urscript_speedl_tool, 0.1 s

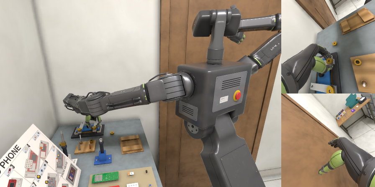R 548 -8 1073, 7 14 99, 97 20 -10, 96, tips 15 -12 123, 21 106 124, 4 106 125, -13 107 122, -28 104 102. L -303 517 915, 0 100 1, -87 0 -49, 18, tips 15 -30 124, 24 -64 125, 6 -63 125, -10 -43 56, -22 -42 51. Base. Camera 578, -1 32 95, 100 2 0

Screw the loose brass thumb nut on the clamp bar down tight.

speedl(in_tool([-0.001, -0.001, 0.005, 0.00, 0.00, 0.00]), a=5) # right
rq_move(0) # right
set_thumb([0.000, 0.000, 0.000]) # right
set_index([0.000, 0.000, 0.000]) # right
set_middle([0.000, 0.000, 0.000]) # right
set_ring([0.000, 0.000, 0.000]) # right
set_little([0.000, 0.000, 0.000]) # right
speedl(in_tool([0.000, 0.000, 0.000, -0.06, -0.01, -0.97]), a=5) # left
rq_move(242) # left
set_thumb([0.008, 0.052, 0.014]) # left
set_index([0.005, -0.024, 0.005]) # left
set_middle([0.000, -0.029, 0.009]) # left
set_ring([0.000, 0.000, 0.000]) # left
set_little([-0.003, 0.012, -0.001]) # left
set_base([0.000, 0.000, 0.00])
